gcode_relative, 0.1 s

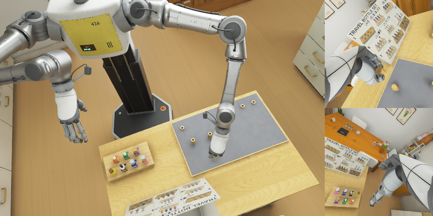R 562 11 548, 0 0 -100, 100 0 0, 104, tips 9 -10 133, 25 112 135, 7 113 135, -11 113 131. L 585 488 162, 0 0 -100, -93 36 0, 16, tips 16 -33 134, 25 -66 135, 7 -65 135, -11 -47 60. Base. Camera 951 365 1253, -51 -9 -86, 5 99 -13

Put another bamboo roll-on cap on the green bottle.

T2 G91 G1 X7.1 Y-23.6 Z3.5 A-0.2 B0.2 C3.3 S1.4
